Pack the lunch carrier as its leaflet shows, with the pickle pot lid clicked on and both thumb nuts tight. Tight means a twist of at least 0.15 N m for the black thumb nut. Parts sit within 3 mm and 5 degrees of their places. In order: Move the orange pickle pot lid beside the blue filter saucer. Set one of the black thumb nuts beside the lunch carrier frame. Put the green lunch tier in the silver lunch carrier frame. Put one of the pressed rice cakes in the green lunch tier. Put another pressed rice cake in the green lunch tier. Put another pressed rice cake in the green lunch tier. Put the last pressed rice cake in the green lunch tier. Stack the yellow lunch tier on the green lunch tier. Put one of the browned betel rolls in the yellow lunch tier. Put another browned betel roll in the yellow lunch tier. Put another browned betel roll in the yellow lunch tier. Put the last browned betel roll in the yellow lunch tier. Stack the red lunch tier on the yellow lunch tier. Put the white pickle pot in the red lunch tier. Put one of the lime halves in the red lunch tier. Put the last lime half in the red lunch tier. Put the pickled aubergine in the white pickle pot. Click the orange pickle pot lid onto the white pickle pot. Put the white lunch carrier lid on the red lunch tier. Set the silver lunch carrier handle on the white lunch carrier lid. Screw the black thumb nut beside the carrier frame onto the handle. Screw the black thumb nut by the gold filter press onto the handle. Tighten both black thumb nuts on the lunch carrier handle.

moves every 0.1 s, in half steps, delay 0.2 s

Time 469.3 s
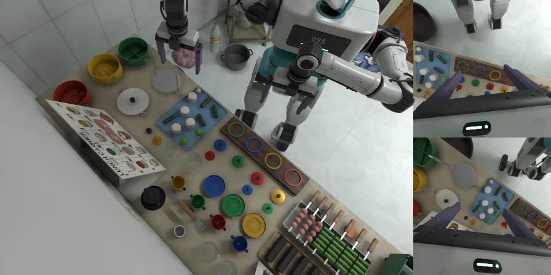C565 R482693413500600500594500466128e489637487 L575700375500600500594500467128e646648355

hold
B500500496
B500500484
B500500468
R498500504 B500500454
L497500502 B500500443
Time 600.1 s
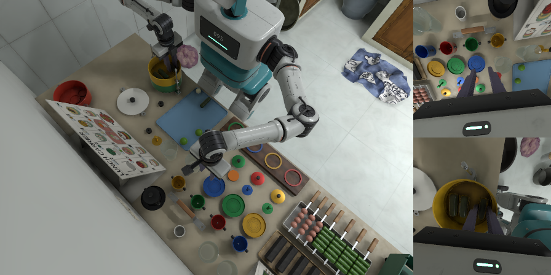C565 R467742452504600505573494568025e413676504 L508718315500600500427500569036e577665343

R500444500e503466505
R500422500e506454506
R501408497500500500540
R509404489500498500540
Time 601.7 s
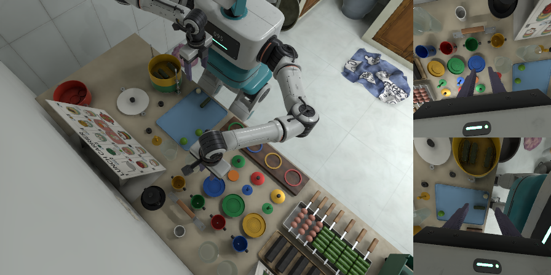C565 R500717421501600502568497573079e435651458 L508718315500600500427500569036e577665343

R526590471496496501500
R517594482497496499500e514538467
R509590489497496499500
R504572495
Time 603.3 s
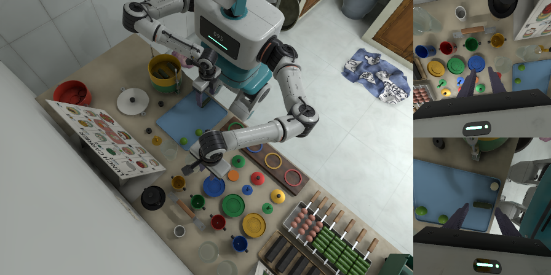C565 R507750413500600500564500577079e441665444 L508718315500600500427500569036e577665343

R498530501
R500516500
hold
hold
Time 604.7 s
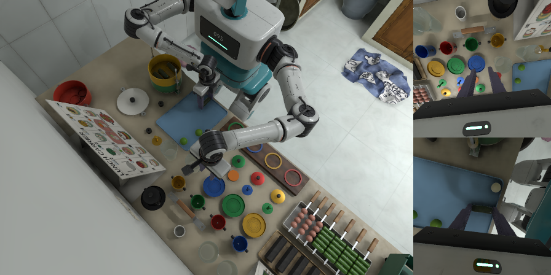C565 R508757414500600500563499577062e441669443 L508718315500600500427500569036e577665343

R498440501500522500500e497462514
R497434502501532502500e500458514
R495432503501534502500e498458518
R492432506500536500500e495458525
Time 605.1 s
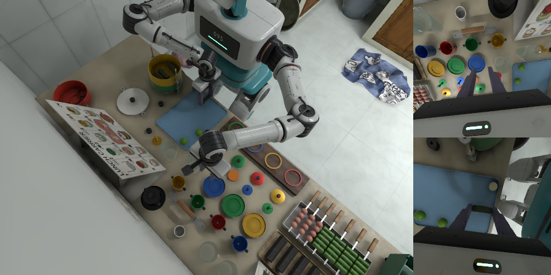C565 R507747414500600500573500568061e441662445 L508718315500600500427500569036e577665343

R488434508500536500500e493458529
R484436513502536499500
R481436515502536499500
R476438518500536500500
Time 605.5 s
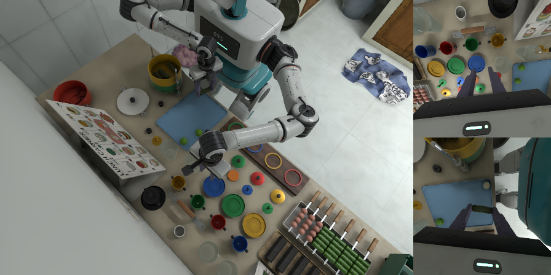C565 R505732415500600499589500546061e439653452 L508718315500600500427500569036e577665343

R471442521501534502500
R466448525501534502500
R460454531500536500500
R455460534502536499500e474478563
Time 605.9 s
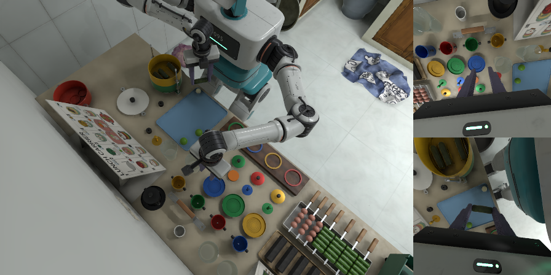C565 R499718420500600500598500520061e436646462 L508718315500600500427500569036e577665343

R452468536502536499500
R449476539501536502500
R447482540501534502500
R445488541500534500500
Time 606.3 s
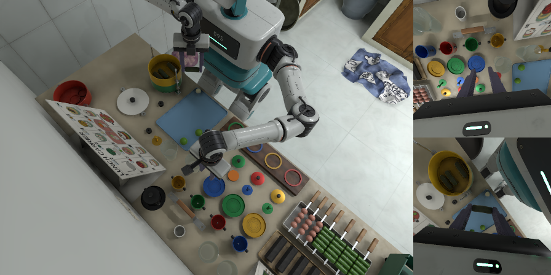C565 R489710427500600500600500492061e429643476 L508718315500600500427500569036e577665343

R445496541502536499500
R445500541503536501500
R445506541501536502500e484512570
R447514540501536502500e486518569
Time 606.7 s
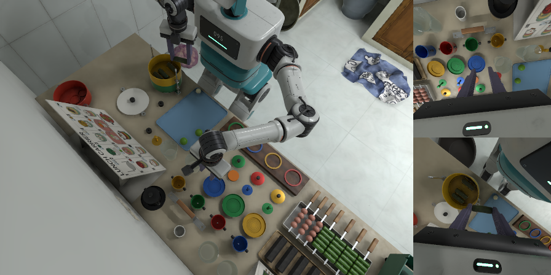C565 R477708436501600500594499465061e424646492 L508718315500600500427500569036e577665343

R452528536501534502500e486526562
R456540531501534502500e486530552
R469550523500534500500e489528538
R481556515500532500500
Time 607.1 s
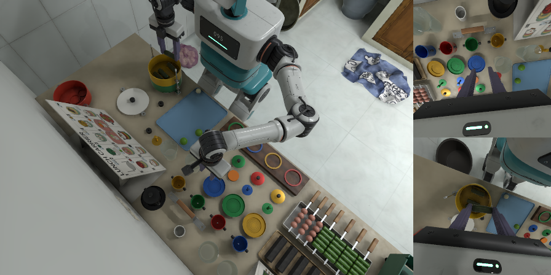C565 R466713445500600500581500441061e420651506 L508718315500600500427500569036e577665343

R493550507501522502500
R498540501501510502500
R500522500500504500500
hold
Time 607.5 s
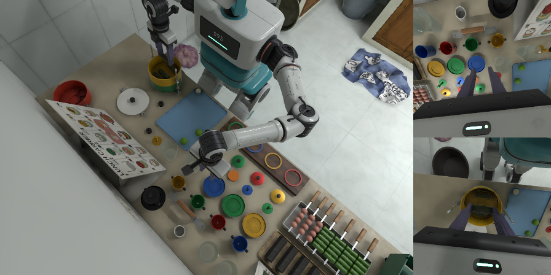C565 R462724448500600500567500426061e419656508 L508718315500600500427500569036e577665343

hold
hold
hold
hold
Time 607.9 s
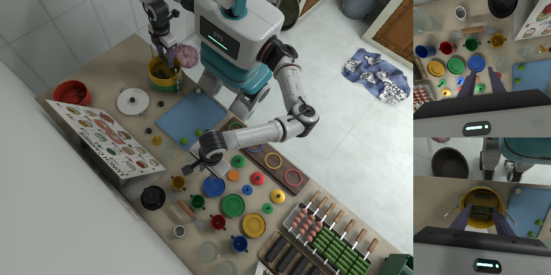C565 R462726448500600500566500425061e419656509 L508718315500600500427500569036e577665343

hold
R499520498
R499540498499498498500
R500552500
R500552500
R500542500
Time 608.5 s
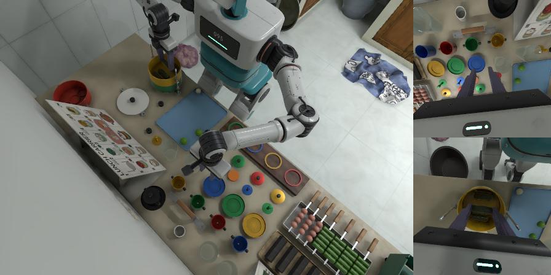C565 R462733447501600500567499426061e417660508 L508718315500600500427500569036e577665343

R500530500
R500522500e499502496
R500518500
hold
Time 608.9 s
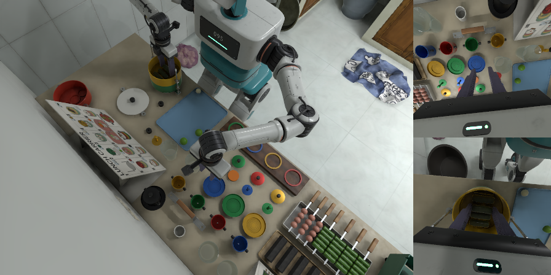C565 R462741447501600500567499426061e416663506 L508718315500600500427500569036e577665343

R500502500498500501510
hold
R500500500500500500500
hold
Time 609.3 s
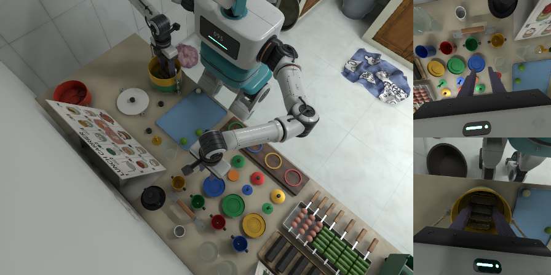C565 R462742447500600499567499426061e416663506 L508718315500600500427500569036e577665343

hold
hold
R500474500
R500444500
R497422499500498500500
